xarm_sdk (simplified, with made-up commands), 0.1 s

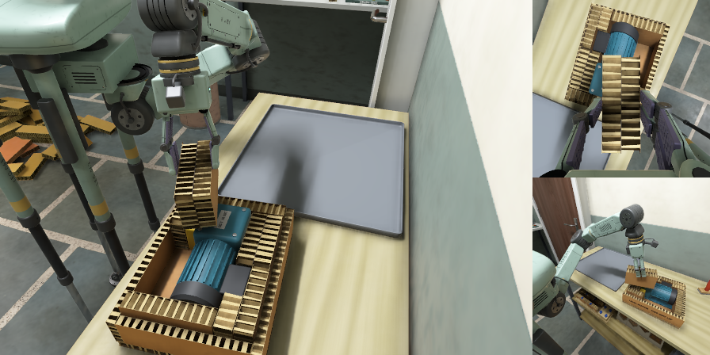R 480 -371 1119, 7 -25 -97, -99 -12 -4, 58. Base. Camera 630 -869 1490, -4 77 -63, 100 4 0
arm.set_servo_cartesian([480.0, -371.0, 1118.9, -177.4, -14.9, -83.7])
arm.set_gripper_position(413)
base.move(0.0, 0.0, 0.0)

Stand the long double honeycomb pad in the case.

arm.set_servo_cartesian([457.6, -423.7, 1117.5, -179.4, -16.5, -91.7])
arm.set_gripper_position(377)
